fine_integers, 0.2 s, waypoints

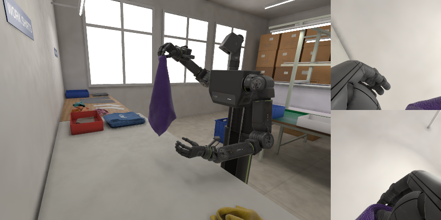R 587 3 582, 77 25 -59, 56 18 81, 1, tips 13 37 102, 19 50 106, 4 50 106, -10 43 102, -23 45 92. L 561 151 186, 44 -83 34, -89 -46 4, 44, tips 13 -11 104, 18 -68 105, 3 -69 105, -11 -70 102, -23 -72 92. Base. Camera 988 724 514, -49 -84 -24, -87 50 3
58676,308,58166,14086,19485,9936,53,1285,3679,10238,1907,5019,10596,359,4965,10577,-1045,4306,10208,-2333,4458,9160,56057,15051,18550,12387,-7106,17290,4447,1266,-1143,10450,1799,-6786,10544,344,-6915,10539,-1077,-6979,10211,-2269,-7161,9203,0,0,0

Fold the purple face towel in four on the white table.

58313,285,58191,13418,20183,10282,0,1464,5068,9630,1731,3690,10089,384,4237,10237,-1046,4384,10209,-2323,4517,9159,56968,14759,18050,11391,-7113,17025,4587,1260,-1013,10461,1801,-6850,10542,341,-6976,10532,-1080,-6961,10209,-2269,-7061,9203,20,8,0
